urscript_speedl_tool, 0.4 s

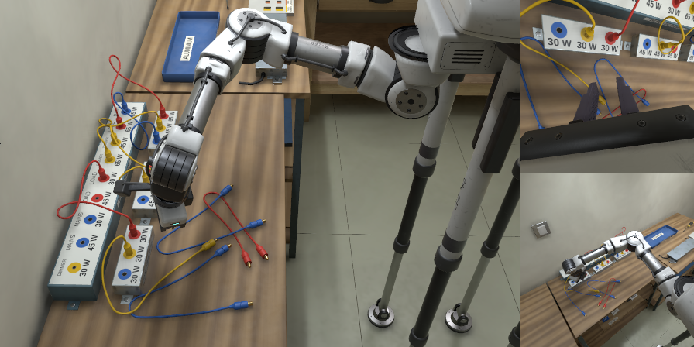R -202 837 759, -24 91 34, -27 -40 88, 28. Base. Camera 1804, -1 69 73, 100 1 0

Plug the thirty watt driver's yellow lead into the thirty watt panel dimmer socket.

speedl(in_tool([-0.077, -0.029, 0.043, 0.02, -0.77, -0.85]), a=5)
rq_move(189)
set_base([0.000, 0.000, 0.000])
